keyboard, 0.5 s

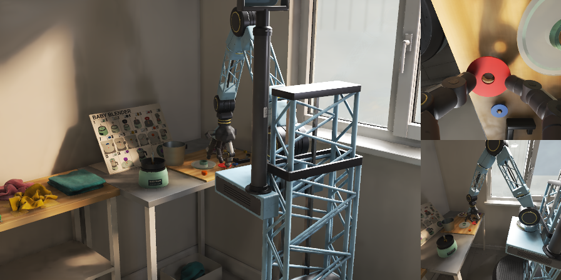R 63 722 2231, 0 100 0, -47 0 88, 37, tips 0 -31 176, 30 101 174, 0 29 178, -30 102 174. Base. Camera 776, 0 27 96, 100 0 0

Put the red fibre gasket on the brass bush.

> a49 r56 s26 x15 ring 0 -3 1
